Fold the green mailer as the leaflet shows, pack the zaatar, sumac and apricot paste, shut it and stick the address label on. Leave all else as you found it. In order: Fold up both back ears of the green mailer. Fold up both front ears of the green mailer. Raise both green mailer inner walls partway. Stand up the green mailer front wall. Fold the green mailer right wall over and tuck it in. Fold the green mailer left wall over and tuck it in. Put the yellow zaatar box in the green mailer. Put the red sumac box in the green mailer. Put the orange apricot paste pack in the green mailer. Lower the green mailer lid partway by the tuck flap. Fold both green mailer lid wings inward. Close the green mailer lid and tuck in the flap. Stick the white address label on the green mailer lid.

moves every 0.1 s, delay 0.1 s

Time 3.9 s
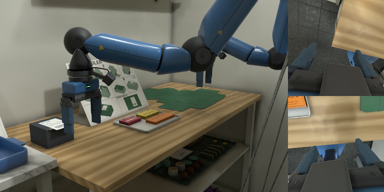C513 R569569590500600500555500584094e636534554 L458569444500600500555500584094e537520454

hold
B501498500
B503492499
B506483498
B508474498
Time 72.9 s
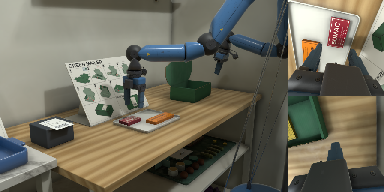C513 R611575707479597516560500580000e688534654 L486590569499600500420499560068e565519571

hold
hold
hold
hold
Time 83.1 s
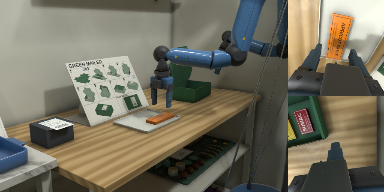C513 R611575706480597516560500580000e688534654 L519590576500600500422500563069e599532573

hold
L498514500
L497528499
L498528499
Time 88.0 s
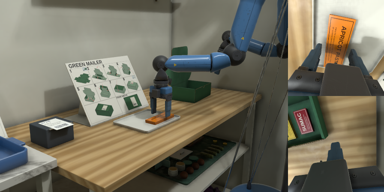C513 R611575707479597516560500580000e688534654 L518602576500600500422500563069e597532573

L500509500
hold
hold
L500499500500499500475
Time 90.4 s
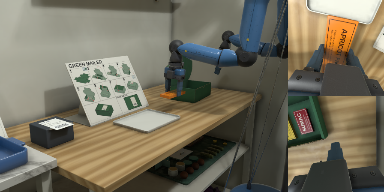C513 R611575707480597516560500580000e688534654 L537585614494600503421494560056e611534575

L529490558503499502500
L529491558502499502500
L529492558502499502500
L529494558503499502500
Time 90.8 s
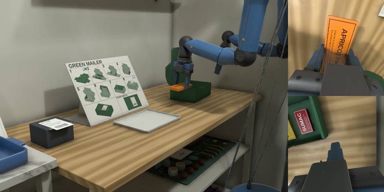C513 R611575707480597516560500580000e688534654 L549581639491599505420490559056e610534579

L529498558503499501500
L529502558502498501500
L530505558502498502500
L530507558502499502500
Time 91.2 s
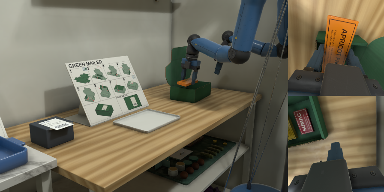C513 R611575707480597516560500580000e688534654 L562581664489599508419486557056e607532590

L527508554502499502500
L517504533
L506500511
hold
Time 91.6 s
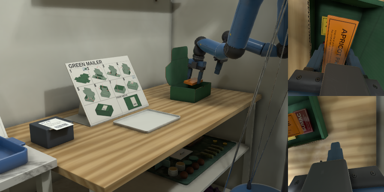C513 R611575707480597516560500580000e688534654 L573584685486599509418483555056e606528604

hold
hold
hold
L499511503496499494500
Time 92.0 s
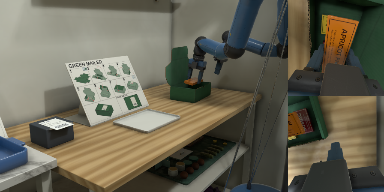C513 R611575706480597516560500580000e688534654 L573584685486599510418483555056e606528604

L498524504493498489500
L498532503494498490500
L499534501496499494500
L500527500
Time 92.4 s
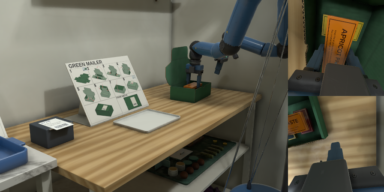C513 R611575707479597516560500580000e688534654 L572593686498600502416497554056e601524611

L501518500500500499512
L501508499
hold
hold
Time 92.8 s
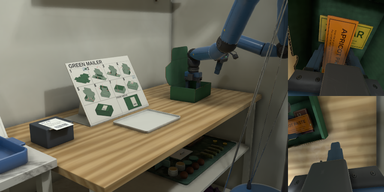C513 R611575707480597516560500580000e688534654 L572602686500600500416500554062e600522615

L500500500
hold
hold
hold
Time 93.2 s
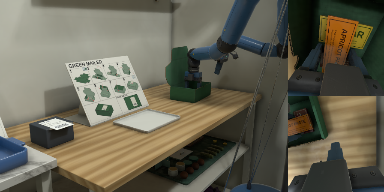C513 R611575707480597516560500580000e688534654 L572602686500600500416500554068e600522614

R491488500501499501500 L501475500502500503500
R482477500501499503500 L501451498504501506460
R478473500501499504500 L497453492507506510460
R478472500501498503500 L491466487509513514460
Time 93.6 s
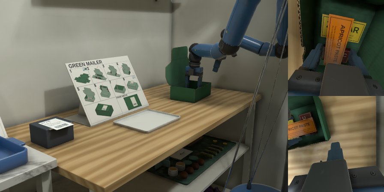C513 R607570707477596516560501580000e686534655 L572591686496600503416495554068e602525609

R477472500501498503500 L484477482507519513500
R477473501501498503500 L478483479505524509500
R477473501501498504500 L475487478504527508460
R477472501501498504500 L474488478504527508460
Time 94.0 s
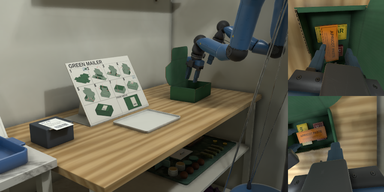C513 R597558707472594517557502582000e678534661 L566580679482597518436474573043e607531595

R478472501501498503500 L476487478503527508472
R478472500501498503500 L477486479503527508500
R478472500501499504500 L477487479504526508500
R478472501501499504500 L477487478504526507500
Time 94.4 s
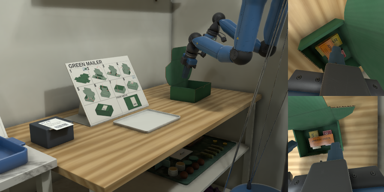C513 R587546707467593518555504584000e668533665 L555574669481593532475464590000e609533584

R477472501501498503500 L477487478503527508500
R477473501501498503500 L477487479503527508500
R476476503501498503500 L477488478503527508500
R475480505501499503500 L477487478504527508500
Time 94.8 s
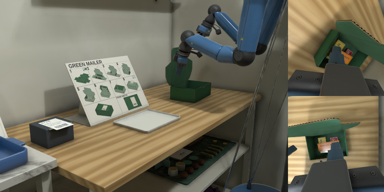C513 R577533708461590519552505585000e657530670 L545568659486589544517458589000e609533579

R476487508 L476487480503526507500
R478495511500499501500 L473488485503525505500
R480500513 L471492501502518500500
R481502513 L471497516500509496500
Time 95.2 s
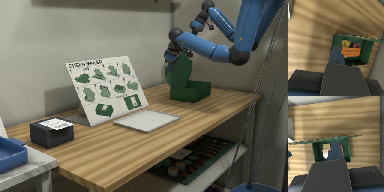C513 R566527711459589519551506586000e647526674 L534562651497585553554457572000e602533581

R487502509 L480499515
L493499505499501499500
L501499500500500500500
hold
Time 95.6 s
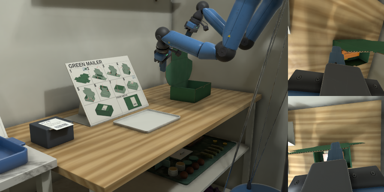C513 R560529715459589518551506586000e643524676 L525562656505585552559455567000e591529587

hold
hold
R499509502500501500500
R500516503
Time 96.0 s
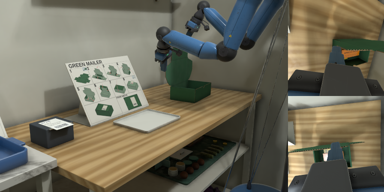C513 R561528714458589518551506586000e643524676 L526562655505585553558455567000e591529586

R505514499
R510507494
R515507490
R517508489
